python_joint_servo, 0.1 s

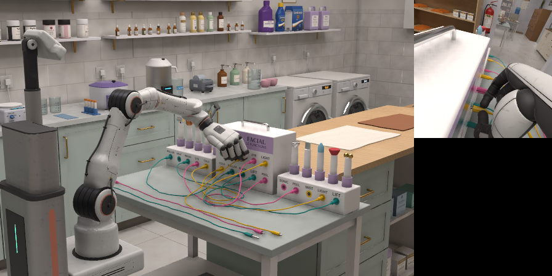R joints -11 22 84 -76 86 105, 733 -58 118, 40 -14 -91, -10 -99 11, 0, tips 22 51 155, 26 78 157, 9 64 89, -15 61 80, -31 59 72. Torso joints 309. Base. Camera -1011 -1598 746, 69 69 -22, 70 -71 0
arm.servo_j([-0.193, 0.387, 1.473, -1.331, 1.501, 1.829])
arm.gripper.move(0.000)
arm.move_thumb(0.022, 0.051, 0.155)
arm.move_index(0.026, 0.078, 0.157)
arm.move_middle(0.009, 0.064, 0.089)
arm.move_ring(-0.015, 0.061, 0.080)
arm.move_little(-0.031, 0.059, 0.072)
torso.move(0.309)
base.move(0.000, 0.000, 0.000)

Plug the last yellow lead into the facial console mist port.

arm.servo_j([-0.193, 0.391, 1.468, -1.331, 1.504, 1.825])
arm.gripper.move(0.001)
arm.move_thumb(0.022, 0.050, 0.155)
arm.move_index(0.026, 0.080, 0.157)
arm.move_middle(0.009, 0.063, 0.090)
